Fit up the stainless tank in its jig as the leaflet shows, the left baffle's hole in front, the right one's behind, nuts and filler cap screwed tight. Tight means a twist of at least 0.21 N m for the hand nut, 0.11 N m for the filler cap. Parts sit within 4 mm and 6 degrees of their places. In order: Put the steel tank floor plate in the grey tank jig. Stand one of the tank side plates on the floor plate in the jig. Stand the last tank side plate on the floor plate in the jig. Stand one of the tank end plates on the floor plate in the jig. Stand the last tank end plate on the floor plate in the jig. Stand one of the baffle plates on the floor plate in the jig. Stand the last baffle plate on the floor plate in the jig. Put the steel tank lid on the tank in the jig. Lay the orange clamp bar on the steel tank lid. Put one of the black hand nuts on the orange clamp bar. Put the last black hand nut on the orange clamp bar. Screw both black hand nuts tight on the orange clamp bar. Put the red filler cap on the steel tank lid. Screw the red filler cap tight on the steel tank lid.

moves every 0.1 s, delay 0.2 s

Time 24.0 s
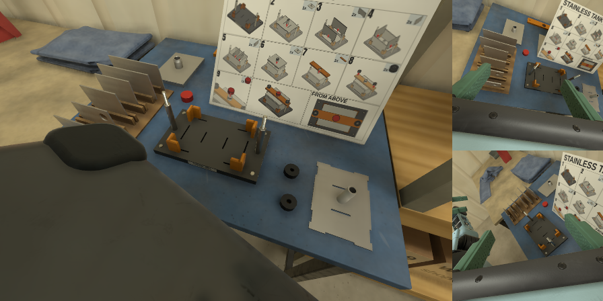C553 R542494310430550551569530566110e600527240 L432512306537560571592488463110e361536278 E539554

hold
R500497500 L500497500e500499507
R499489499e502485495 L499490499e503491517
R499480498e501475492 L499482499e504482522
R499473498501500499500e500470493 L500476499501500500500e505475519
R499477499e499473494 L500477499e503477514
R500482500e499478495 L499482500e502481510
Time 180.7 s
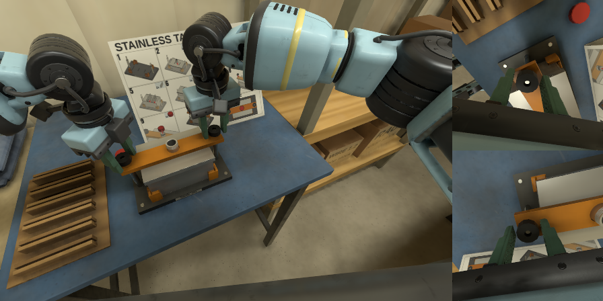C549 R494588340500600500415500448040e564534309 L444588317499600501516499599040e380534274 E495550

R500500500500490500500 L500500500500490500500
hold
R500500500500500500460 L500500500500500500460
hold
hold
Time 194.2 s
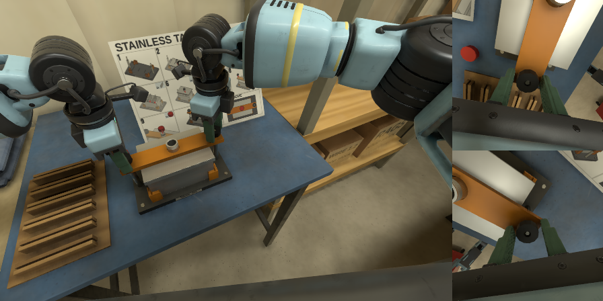C549 R494588340500600500525500597041e564530309 L444589317499600500555501416040e380537275 E495550

R500500500500449500500 L500500500500449500500
R500500500500449500500 L500500500500449500500
R500500500500450500500 L500500500500449500500
R500500500500463500500 L500500500500462500500e499496499
R500500500500483500500 L500500500500483500500
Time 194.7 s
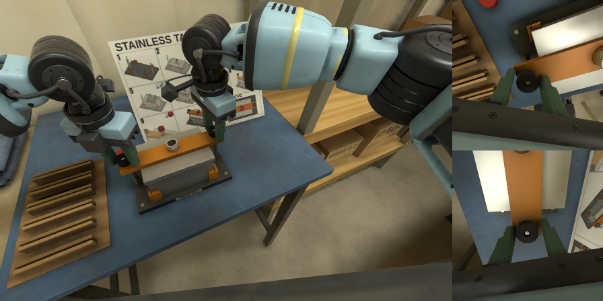C549 R494588340500600500436500577041e564532309 L444589317499600500600501496040e380536274 E495550

hold
R500499500500500500460 L500500500500500500460
R500500500
hold
hold
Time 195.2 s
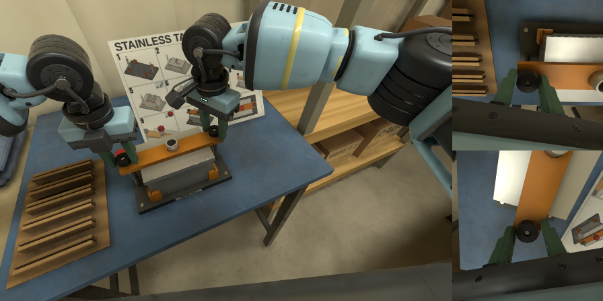C549 R494588340500600500419500559034e564533309 L444588317499600501598500521031e380535274 E495550

hold
R500500500500513500500e498496500 L500500500500512500500
R500500500500533500500 L500500500500531500500
R500501500500546500500 L500500500500543500500
R500501500500550500500 L500500500500546500500
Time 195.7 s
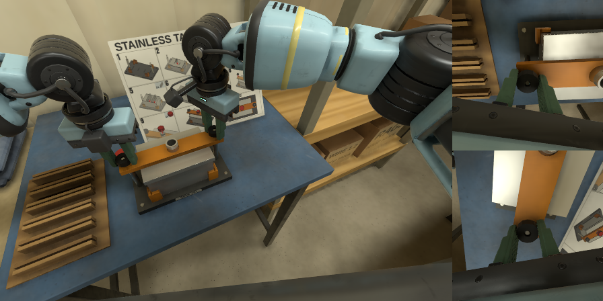C549 R494588340500600500428500570030e564532309 L444589317500600501600500508030e380535274 E495550

R500501500500550500500 L500500500500546500500
R500501500500550500500 L500501500500546500500e500499500
R500501500500550500500 L499501500500546500500
R500501501500550500500e499494499 L499501500500546500500
R500501501500550500500 L499501500500545500500
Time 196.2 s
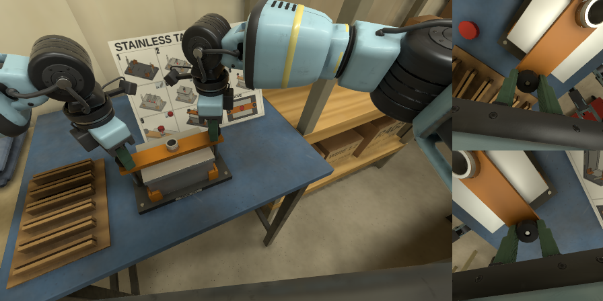C549 R494588340500600500513500599030e564531309 L444589317499600500571501430030e380536275 E495550

R500501501500550500500 L499501500500545500500
R500501501500550500500 L499501500500546500500
R500501501500550500500 L499501500500546500500e499500499
R500501501500550500500 L499501500500546500500
R500501501500550500500 L499501500500546500500
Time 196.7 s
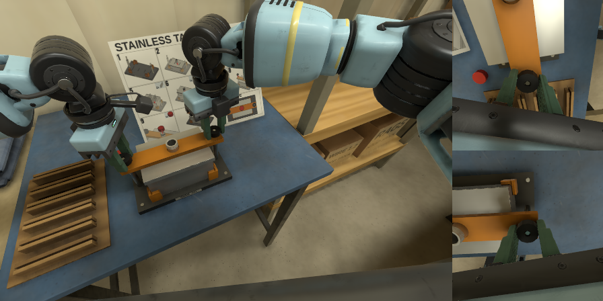C549 R494588340500600499588501548030e564529309 L444589317499600500493500400030e380538275 E495550

R500501501500550500500 L499501500500546500500
R500501501500550500500 L499501500500546499500
R500501501500550500500e499492498 L499501500500546499500e500499500
R500501501500550500500 L499501500500546500500
R500501501500543500500 L499501500500540500500
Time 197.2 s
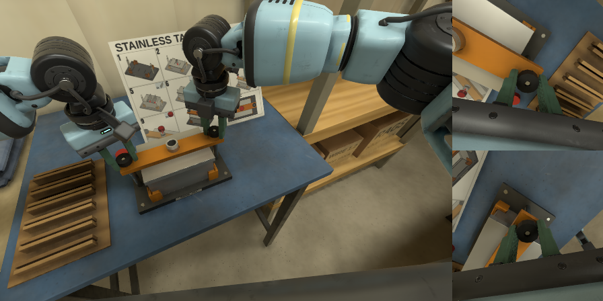C549 R494589340499600499591501458030e564527309 L444589317499600500420499440030e380539275 E495550

R500501501500532500500 L499501501500531500500
R500501501500526500500 L499501500500525500500
R500501501500524500500 L499501500500524500500
R501501501500524500500 L500501500500524500500
R501501501500524500500 L500501501500524500500
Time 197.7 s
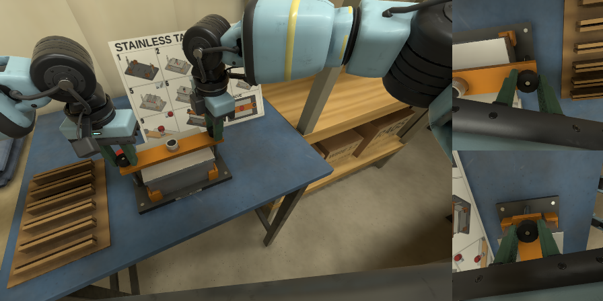C549 R493588340499600500546500411030e563524308 L444589317499600500400499498030e380539275 E495550

R501501501500519500500 L500501501500518500500e500498500
L499501500500509500500
hold
hold
R500500500500500500500
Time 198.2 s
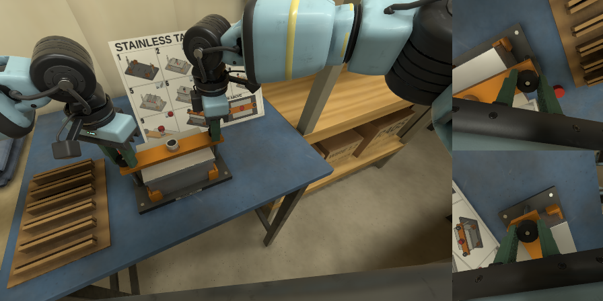C549 R493588340499600500520500402030e563523308 L444589317499600500404499526030e380538275 E495550

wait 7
R500500500500500500517 L500501500500500500517
hold
hold
hold
hold
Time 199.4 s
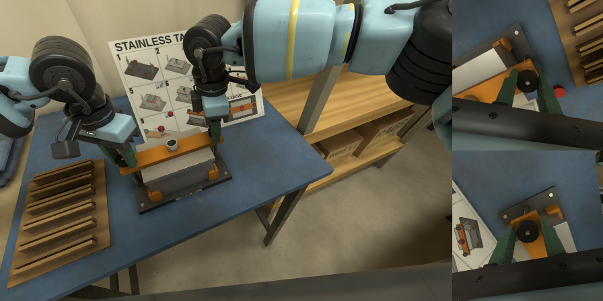C549 R494588340499600500520500402046e563523307 L444589317499600500404499527030e380538275 E495550

hold
hold
R500499500500494499500 L501499500500487500500
R500497501500484499500 L501497500500468500500
R500495501500478500500 L500495500500457500500
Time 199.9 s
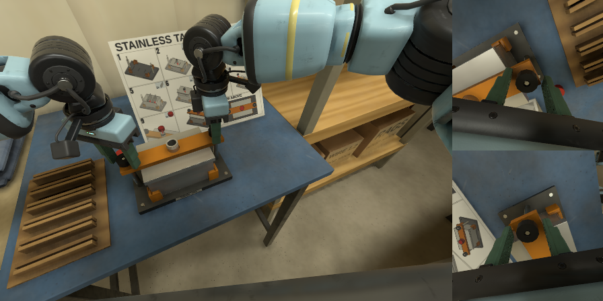C549 R494588340499600500520500402047e563523307 L444589317499600500404499527047e380539275 E495550

R501495500500476500500 L500494500500454500500
R501495500500475500500 L500494500500454500500e499495499
R500495500500475500500 L500494500500455500500e499494499
R500494500500476500500 L500494501500455500500e499495499
R500494500500476500500 L500495501500454500500e499496499
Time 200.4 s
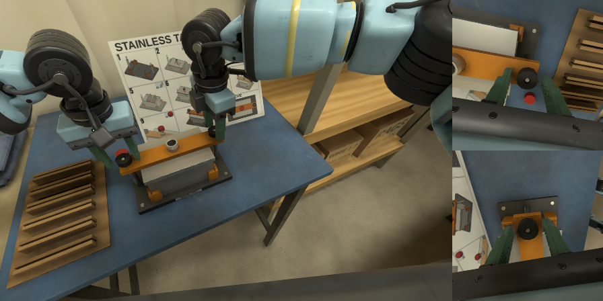C549 R494586340499600500556500417047e563523308 L444586317499600500411499455047e380537275 E495550

R500495500500476500500 L500495500500454500500e501495500
R500495500500476500500 L500495500500455500500e501495500
R500494500500476500500 L500494500500455500500e501495500
R500496500500476500500 L500495500500455500500e501495500
R500497500500483500500 L500496500500468500500
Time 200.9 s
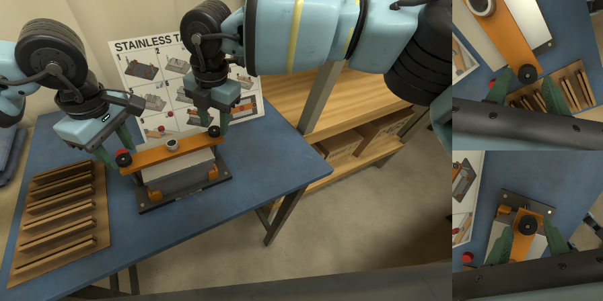C549 R494583340499600500587501450047e564523308 L444583317499600500475500403047e381535275 E495550

R500499500500493500500 L500499500500486500500
R500500500
hold
hold
R500494500 L500494500
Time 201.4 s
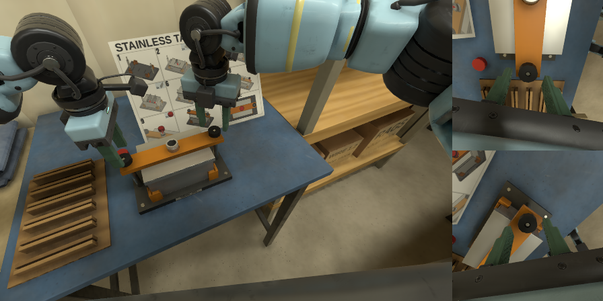C549 R494582340499600500596500473047e564523308 L444582317499600500521500402047e381533275 E495550

R500486500 L500486500500500500515
R501481501501498500500 L499481501500498500500
R502480501503496501500 L497482503500495500500
R505487502506493502500 L494492508500490500500
R507497503508489503500 L491504512500486500500
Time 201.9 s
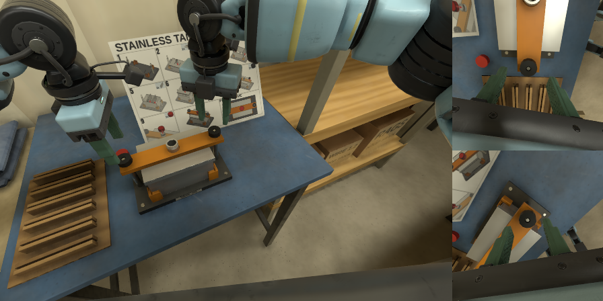C549 R494576340499600501597501475047e564521307 L444576318499600500523500403062e381531275 E495550

R508503504510487503500 L489511514500483500500
R509504504511486503500 L489512514500482500500
R509504504511486503500 L489512514500482500500
R508504504510486504500 L489513514500482500500
R508504504510486504500 L489512514500482500500
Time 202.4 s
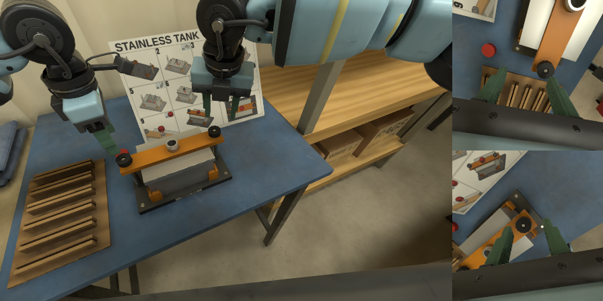C549 R498575342492598517600509497047e573519306 L439579324499600500550500413062e381532274 E495550

R508504503511486503500 L489512514500482500500
R508503503511486503500 L489512514501482500500e501500501
R508503503511486504500 L488513514501482501500e501501501
R509504504511486504500 L488512514500482501500
R509504503510486503500 L489513514500482500500
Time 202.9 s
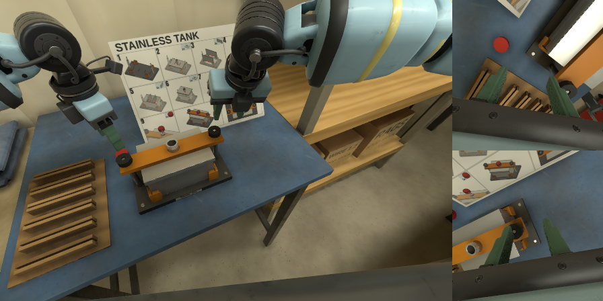C549 R502576344479592533596512526047e586521304 L433586332499600500576501435062e381535275 E495550

R508503503510486503500 L489511514500482500500
R507503502511486503500e523508492 L489512514500482500500
R507503502511486503500e523507491 L490512514500482500500
R508502502511486504500e523509490 L490511513501483500500
R508503502510486504500 L490512511501485500500
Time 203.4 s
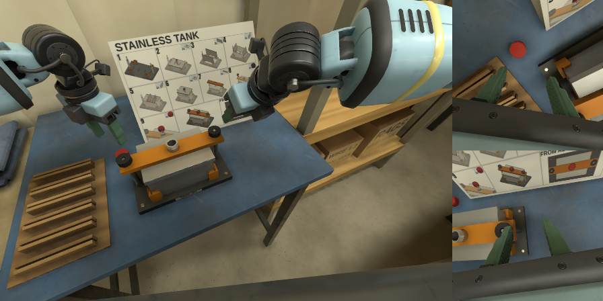C549 R507578345464582544585510552047e599525300 L427592340499600500593501464062e382537276 E495550

R507503502510487503500 L492514509500488500500
R506502502509489503500 L496515506500493500500
R505502501507490503500 L498515503
R504502500505493502500 L499511500
R503501501504495501500
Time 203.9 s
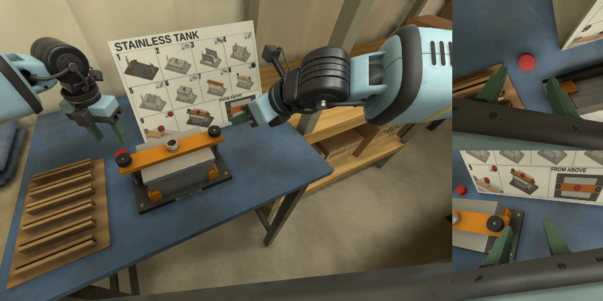C549 R511579346448571547570503572047e610531295 L423599344499600500599501485062e384540278 E495550

R501500500502497501500 L500500500
hold
R500500500500500500500
L500500500500499500500
hold
hold
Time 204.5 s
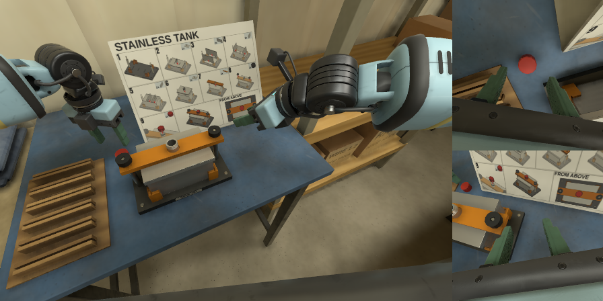C549 R512579346444568547565500576047e614533293 L423601344499600500599501485062e383542278 E495550

L500507500500499500500
L500514500500497500500
L500519500500496500500
L500520500500497500500
L500521500500498500500
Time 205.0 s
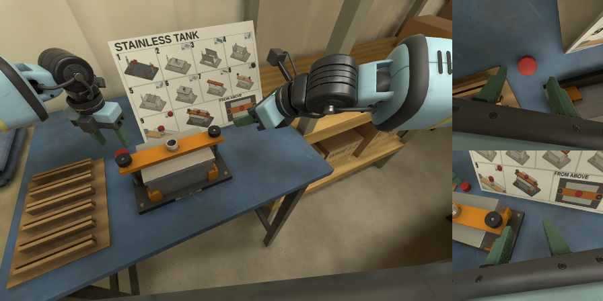C549 R512579346444568547565500576047e614533293 L423604344499600500599501488062e384543278 E495550

L500520501
L500517500
L500512500
L500507500
hold
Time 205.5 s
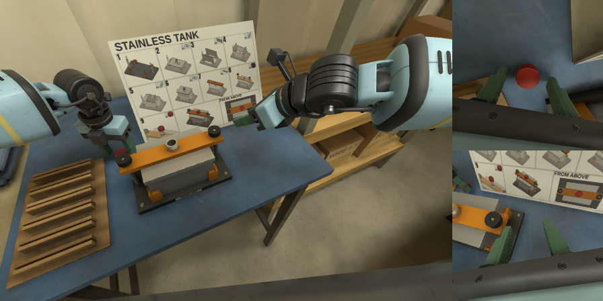C549 R512579346444568547565500576047e614533293 L423614344499600500600501491062e384548278 E495550

hold
L499499500500500500460
L499500500500500500460
L500500500500500500460
L500500500500500500460
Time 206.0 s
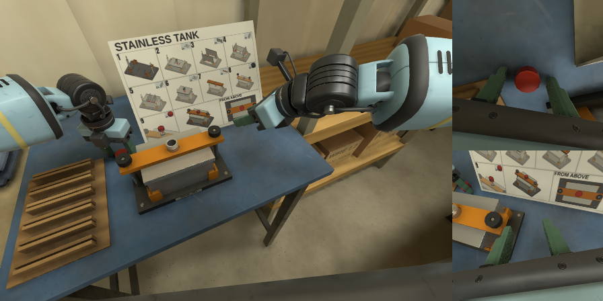C549 R512579346444568547565500576047e614533293 L423616344499600500600501491057e385549278 E495550

L500500500500500500490
L500500500500500500490
L500500500500500500490
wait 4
L500492500e500492501
L500482500
L501472500
